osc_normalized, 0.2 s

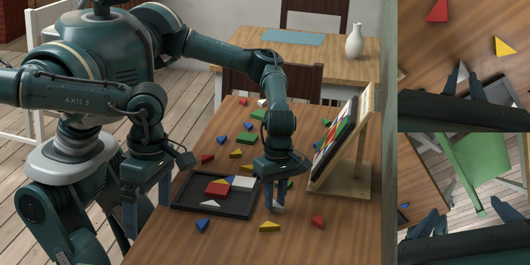R 386 -429 220, 0 0 -100, 0 -100 0, 110. L 478 36 25, 1 0 -100, -62 -78 0, 24. Base. Camera 857 -1276 818, -37 83 -41, 91 42 2

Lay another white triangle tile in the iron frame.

[0.000, 0.000, 0.000, 0.000, 0.000, 0.000, -1.00, -0.035, 0.006, 0.111, 0.000, 0.000, -0.090, 0.64, 0.000, 0.000, 0.000]
